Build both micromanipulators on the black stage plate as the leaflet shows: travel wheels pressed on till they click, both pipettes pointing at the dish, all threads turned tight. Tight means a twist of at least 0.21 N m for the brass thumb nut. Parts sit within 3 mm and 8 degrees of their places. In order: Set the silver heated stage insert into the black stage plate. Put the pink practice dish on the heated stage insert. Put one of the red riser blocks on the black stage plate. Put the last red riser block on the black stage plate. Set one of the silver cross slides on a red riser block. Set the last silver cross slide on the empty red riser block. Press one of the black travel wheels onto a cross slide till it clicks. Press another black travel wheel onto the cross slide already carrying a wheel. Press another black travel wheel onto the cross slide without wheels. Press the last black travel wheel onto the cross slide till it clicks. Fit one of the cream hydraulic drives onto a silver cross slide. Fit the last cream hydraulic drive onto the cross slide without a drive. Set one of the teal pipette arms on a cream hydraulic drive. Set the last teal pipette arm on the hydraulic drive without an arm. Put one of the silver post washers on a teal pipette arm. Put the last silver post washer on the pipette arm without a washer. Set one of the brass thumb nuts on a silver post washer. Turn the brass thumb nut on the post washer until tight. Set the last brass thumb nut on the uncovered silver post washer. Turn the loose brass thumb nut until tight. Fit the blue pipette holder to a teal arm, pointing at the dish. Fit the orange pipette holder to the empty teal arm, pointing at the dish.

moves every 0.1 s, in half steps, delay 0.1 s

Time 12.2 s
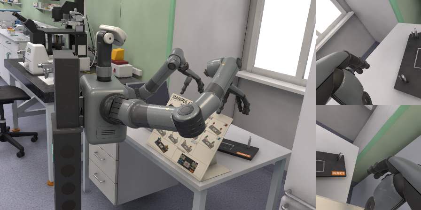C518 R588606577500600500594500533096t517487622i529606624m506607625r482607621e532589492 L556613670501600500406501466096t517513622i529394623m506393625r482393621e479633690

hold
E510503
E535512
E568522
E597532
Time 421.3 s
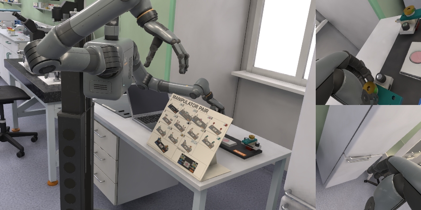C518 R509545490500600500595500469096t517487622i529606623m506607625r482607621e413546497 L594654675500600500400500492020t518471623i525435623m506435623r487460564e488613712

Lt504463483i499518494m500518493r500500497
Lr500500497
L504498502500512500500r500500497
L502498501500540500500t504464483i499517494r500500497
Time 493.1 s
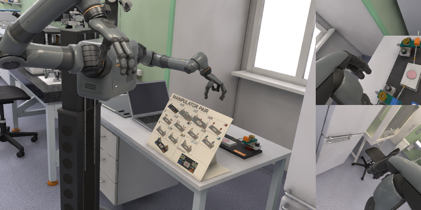C518 R472545475500600500582500443096t517487622i529606623m506607625r482607621e383547508 L586617668499600500400499492070t517496624i527411625m506410625r487460566e493581725

hold
hold
hold
hold
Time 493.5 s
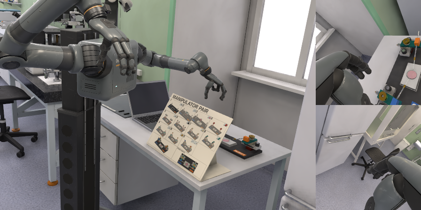C518 R472545475500600500582500443096t517487622i529606623m506607625r482607621e383547508 L586617668499600500400499492070t517496624i527411625m506410625r487460566e493581725

done
